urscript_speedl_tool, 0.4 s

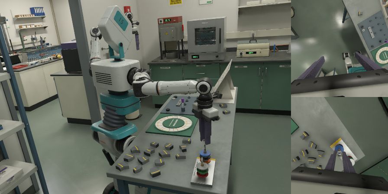R 219 558 947, 0 100 0, 38 0 -93, 25. L -138 242 2001, 0 100 0, 72 0 -69, 128. Base. Camera 1519, -3 32 95, 100 10 0

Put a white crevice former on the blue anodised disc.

speedl(in_tool([-0.003, 0.001, 0.012, 0.00, 0.00, 0.00]), a=5) # right
rq_move(216) # right
speedl(in_tool([0.000, 0.000, 0.000, 0.00, 0.00, 0.00]), a=5) # left
rq_move(0) # left
set_base([0.000, 0.000, 0.000])
